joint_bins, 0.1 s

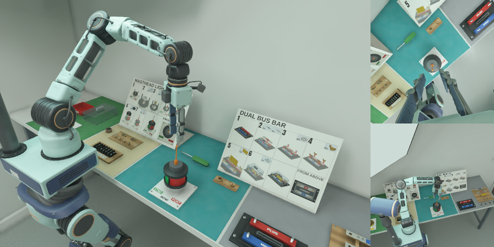R joints -1 42 -92 104 43 80 112, 238 -379 276, 0 0 -100, -52 -85 0, 45. Torso joints 400. Base. Camera -367 -749 712, 76 42 -49, 51 -86 4

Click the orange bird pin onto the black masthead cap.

127 128 127 128 127 129 128 110 128 128 128 128
